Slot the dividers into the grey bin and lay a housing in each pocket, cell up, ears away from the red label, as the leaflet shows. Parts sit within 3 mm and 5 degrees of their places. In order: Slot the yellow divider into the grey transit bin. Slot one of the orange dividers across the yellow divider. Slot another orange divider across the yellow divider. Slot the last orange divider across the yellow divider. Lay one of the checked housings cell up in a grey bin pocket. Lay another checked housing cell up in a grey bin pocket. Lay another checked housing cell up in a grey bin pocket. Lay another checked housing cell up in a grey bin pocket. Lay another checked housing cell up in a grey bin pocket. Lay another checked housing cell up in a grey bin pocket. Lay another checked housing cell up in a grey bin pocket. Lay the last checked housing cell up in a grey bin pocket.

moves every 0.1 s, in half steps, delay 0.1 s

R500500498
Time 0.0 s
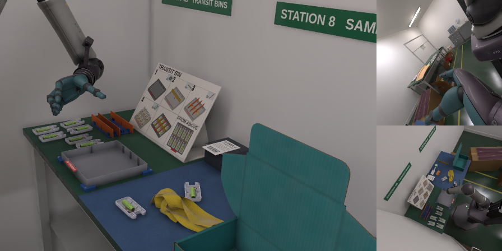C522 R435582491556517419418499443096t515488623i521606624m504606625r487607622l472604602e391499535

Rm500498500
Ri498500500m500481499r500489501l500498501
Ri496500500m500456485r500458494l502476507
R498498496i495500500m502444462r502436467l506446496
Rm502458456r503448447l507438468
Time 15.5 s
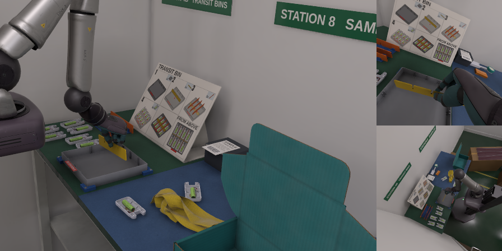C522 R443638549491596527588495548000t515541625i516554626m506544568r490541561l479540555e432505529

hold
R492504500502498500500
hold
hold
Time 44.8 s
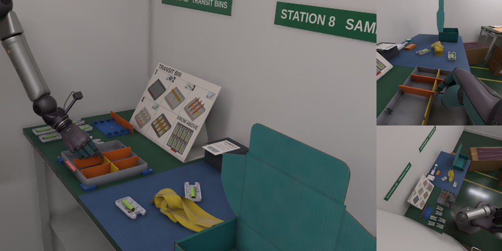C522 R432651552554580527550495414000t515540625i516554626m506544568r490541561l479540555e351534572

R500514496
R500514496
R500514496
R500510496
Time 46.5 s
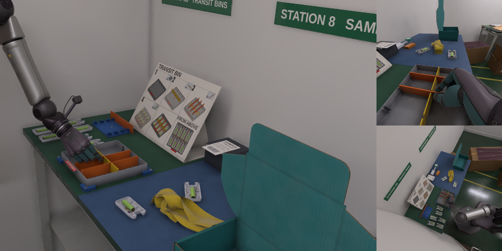C522 R432654552555579527550495413000t516539625i516554626m506544568r490541561l479540555e351537573

Rt500493499i500506499m500500501r500500501
Ri499507499m500500503r500500502l500500502
Rt500497500i499505500m500500502l500499503
Ri499502500m500500502r500500502l500498503
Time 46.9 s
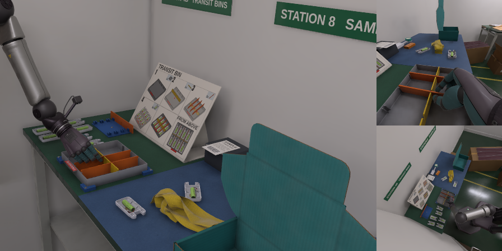C522 R432654552555579527550495413003t515533625i516559625m507544569r490541561l479540555e351538573

R500490498500498500500t500501500m500500502r500500502l500499503
R500468500500494500500
R503444512500484500500m500500502r500500502
R506434538502464500500m500500502
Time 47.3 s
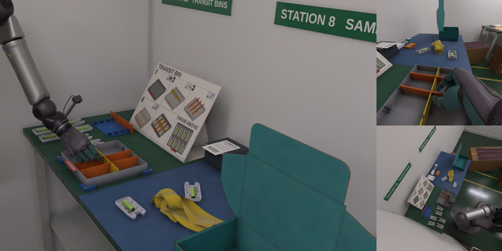C522 R432653552554579528551495414004t515533625i515561625m507544572r490541564l478539559e351536573

R510440562500444502500
R511458580500428504500m500500502r500500501
R513476585500420504500
R513488587500414504500
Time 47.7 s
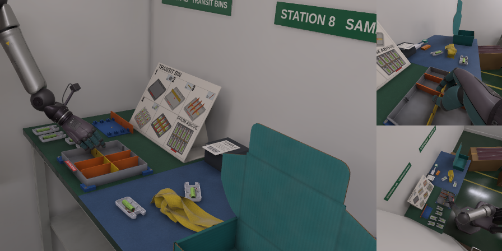C522 R433643560545580540570495429004t515533624i515561625m507544574r490541565l478539560e349528570

R513494589502412504500
R513496591502410504500
R513496591502410504500
R515496591500408504500
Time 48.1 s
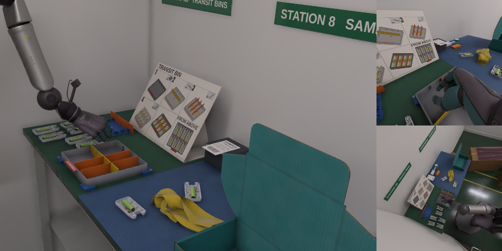C522 R434642575521581555595497469004t515533624i515561625m507544574r490541566l478539560e366521560

R515496593500408502500e604500422
R518496601500410502500e596510424
R516496609498412502500e590524431
R519496625498428500500
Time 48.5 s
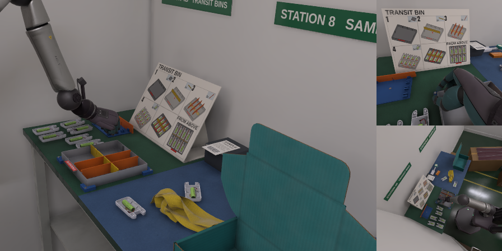C522 R435642591490581557598499518004t515533624i515561625m507544574r490541566l478539560e382521549

R522494641498446500500
R521496657500468498500
R518496667
R515502663e502576542
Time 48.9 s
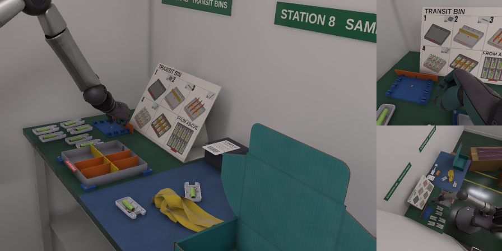C522 R437642613471582549586501550004t515533624i515561625m507544574r490541566l478539560e392527543

R513510654e493584550
R511522622e489586551
R507532588e490580543
R503528550
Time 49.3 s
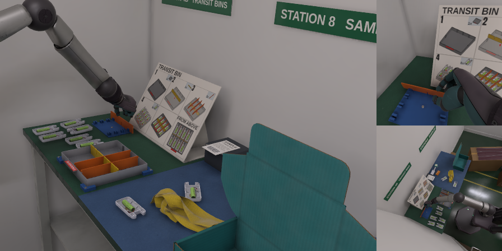C522 R439644637470582549585500553004t515533624i515561625m507544574r490541566l478539560e392539550

R501518524
hold
hold
hold
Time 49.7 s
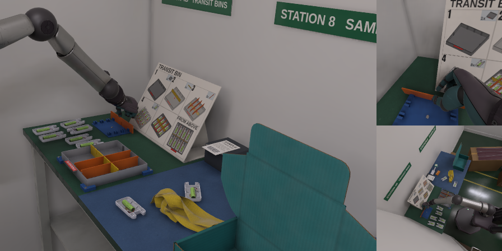C522 R440648644470582549585500552004t515533624i515561625m507544574r490541566l478539560e391546554

hold
R498500496
R498504496
R498510496500500502500
R498512496
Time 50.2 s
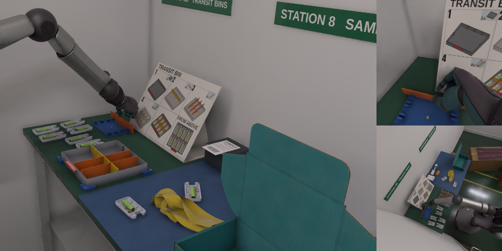C522 R440648644470582549585500552004t515533624i515561625m507544574r490541566l478539560e391546554

R498514496
R498512496
R498512496
R500514496
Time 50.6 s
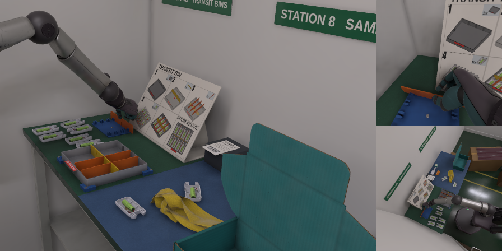C522 R439650644470582549585500552004t515533624i515561625m507544574r490541566l478539560e391548554

R500514496
R500514496
R498510498
R498506498
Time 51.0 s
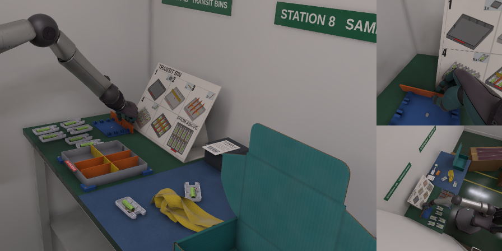C522 R439653644470582549585500552004t515533624i515561625m507544574r490541566l478539560e391550554

hold
hold
hold
Rt500505500i501496500
hold
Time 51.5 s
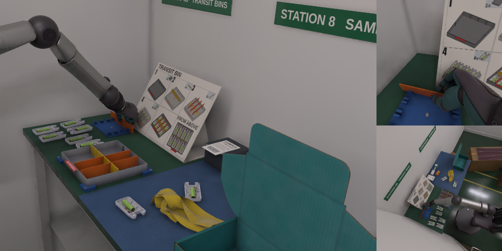C522 R439654644470582549585500552004t515533624i515561625m507544574r490541566l478539560e392551554

Rt500505500i501496500
Rt499505500i500496500
Rt499505500i500496500
Ri500495500
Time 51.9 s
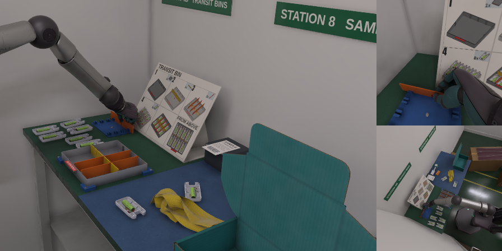C522 R439654644470582549585500552000t515539625i516556625m507544574r490541566l478539560e392551554

Rt500503499i500498499
Rt501506498i501495498m500500497r500500498l501500498
R500498496r500500497
R500486496t501507498i501494498m500500497l501500497
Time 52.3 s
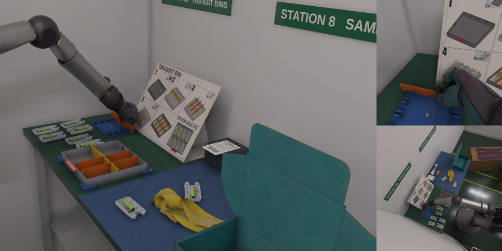C522 R439654644470582549585500552000t515540625i516555626m507544574r490541566l479539559e392551554

R500470496m500500497r500500497
R500448496m500500497l500500498
R498434496
R498434496t500506498m500500498r499501498l500501499
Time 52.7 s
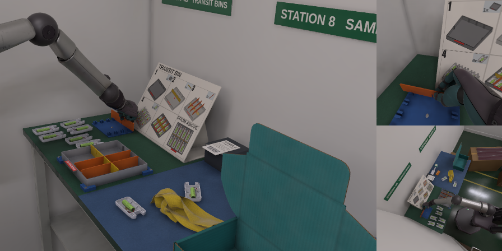C522 R440649644470582549585500552000t515541625i516555626m507544569r491541562l479539556e391546554

R498442496
R498460496
hold
hold
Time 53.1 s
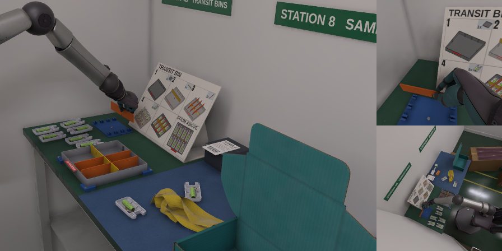C522 R439641644470582549585500552000t515541625i516555626m507544568r490541560l479540555e389541554

hold
R500498498
hold
hold
hold
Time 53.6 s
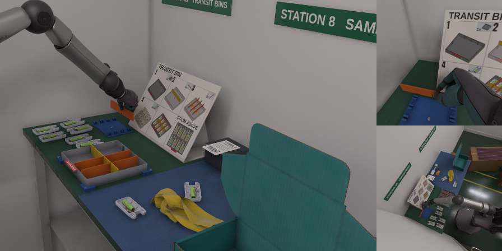C522 R439640644470582549585500552000t515541625i516555626m507544568r490541560l479540555e388540554

R494490472
R489482451500502500500
R486480427500508500500
R479488419500516500500e487440481
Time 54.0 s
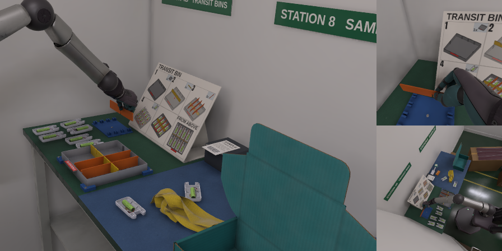C522 R439639638470582550586500551000t515541625i516555626m507544568r490541560l479540555e390535550

R477496415498522500500e449444517
R475500409498530498500e415450547
R474500399498544496500e376460575
R474496389498560496500e351472585
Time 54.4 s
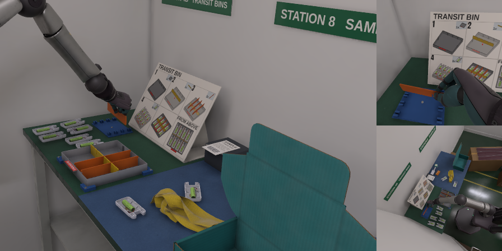C522 R435639627476582552591501541000t515541625i516555626m507544568r490541560l479540555e384528552

R475494383496572494500e333488588
R475492381496582494500e324504580
R473494381496586494500e318528575
R471496385496586496500e315548565
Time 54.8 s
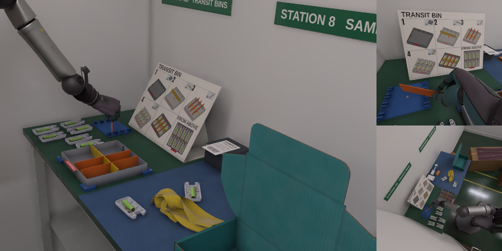C522 R432638609499584555600499503000t515541625i516555626m507544568r490541560l479540555e360525565

R472496387496586496500
R472496391496586496500
R470496388496588498500
R467496386496586498500
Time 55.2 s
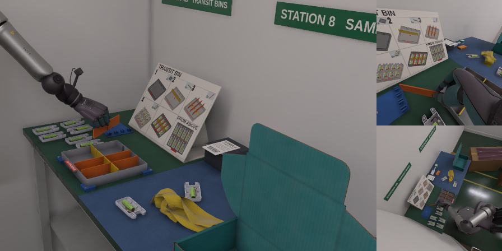C522 R429638590525585547591497458000t515541625i516555626m507544568r490541560l479540555e332533574

R467498382496582500500
R469502382496574500500
R476512399496556500500
R484522423496538500500
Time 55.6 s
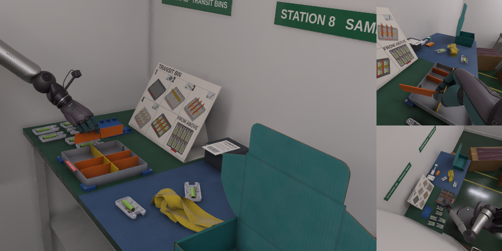C522 R425638571542586530564496424000t515541625i516555626m507544568r490541560l479540555e311547576

R489522453
hold
R497506488
hold
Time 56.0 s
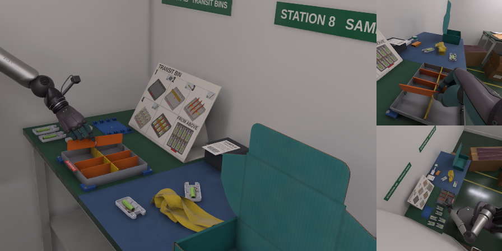C522 R424641564545586524555495416000t515541625i516555626m507544568r490541560l479540555e308553576

hold
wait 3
R500502498502502502500
R502508500502506504500
R504512500504508504500
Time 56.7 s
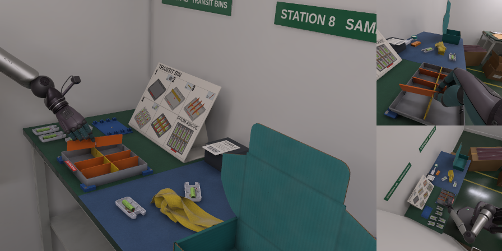C522 R424642563545586524554495416000t515541625i516555626m507544568r490541560l479540555e309553576

R504514500502508504500
R502514498502508502500
R500514498500506502500
R500514498500502500500
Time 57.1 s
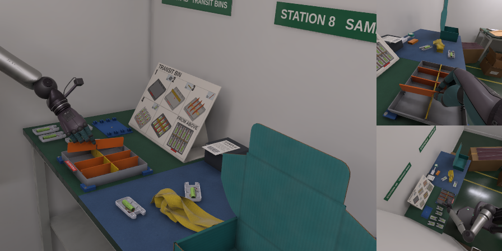C522 R424644564544587523550497414000t515541625i516555626m507544568r490541560l479540555e310554577

R500514498502500498500t502506498l500500499
R500514498504498496500
R500514498506498494500
R500514498506498492500
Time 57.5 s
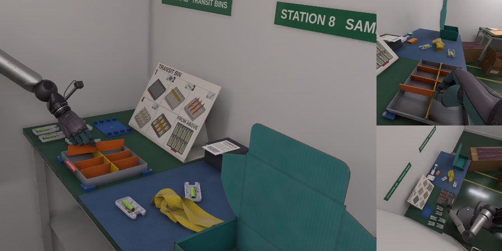C522 R424646564545586523550497413000t515541625i516555626m507544568r490541560l478540554e310557577

R498516496507500490500
R496514496507500490500
R496514494506500492500
R498514494506500494500
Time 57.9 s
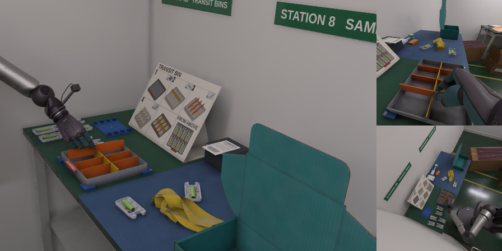C522 R424649564550582527550498414000t515541624i516555626m507544568r490541560l478540554e308562576

R498514494
R498516496
R498514496502500498500
R498514496
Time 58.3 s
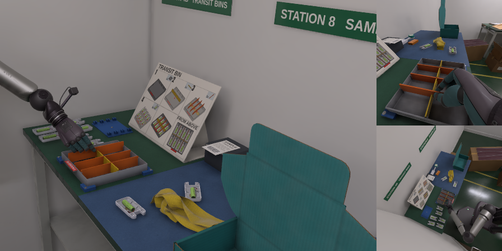C522 R424651563551581528550498414000t515541625i516555626m507544568r490541560l478540554e307564576

R498514496
R498516498
R498514498
hold
